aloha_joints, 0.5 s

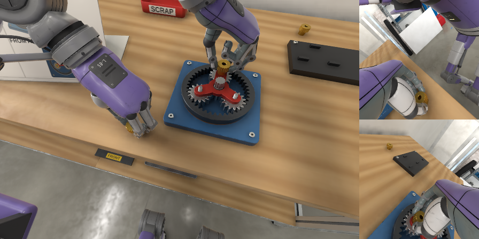R joints 152 1 -110 91 106 -107 162, 478 3 65, 1 0 -100, 18 -98 0, 17, tips 12 30 123, 24 59 124, 6 66 126, -10 41 58. L joints 144 75 -107 139 121 -60 -49, 311 145 23, 0 0 -100, 26 97 0, 20, tips 15 -28 124, 24 -63 125, 6 -63 125, -10 -43 56. Torso joints 278. Base. Head 15 60. Camera 190 18 303, 48 13 -86, 26 -96 0
[2.516, 1.305, -1.868, 2.428, 2.114, -1.055, -0.863, 0.21, 0.015, -0.028, 0.124, 0.024, -0.063, 0.125, 0.006, -0.063, 0.125, -0.010, -0.043, 0.056, 2.661, 0.012, -1.921, 1.595, 1.847, -1.862, 2.819, 0.17, 0.012, 0.030, 0.123, 0.024, 0.059, 0.124, 0.006, 0.066, 0.126, -0.010, 0.041, 0.058, 0.278, 0.000, 0.000, 0.000, 0.267, 1.043]

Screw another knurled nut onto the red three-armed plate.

[2.518, 1.309, -1.867, 2.434, 2.113, -1.055, -0.861, 0.05, 0.016, -0.040, 0.121, 0.022, -0.057, 0.124, 0.006, -0.057, 0.123, -0.010, -0.043, 0.056, 2.668, -0.027, -1.966, 1.492, 1.991, -1.884, 2.967, 0.00, 0.022, 0.058, 0.112, 0.021, 0.049, 0.120, 0.005, 0.045, 0.116, -0.010, 0.043, 0.056, 0.278, 0.000, 0.000, 0.000, 0.267, 1.043]
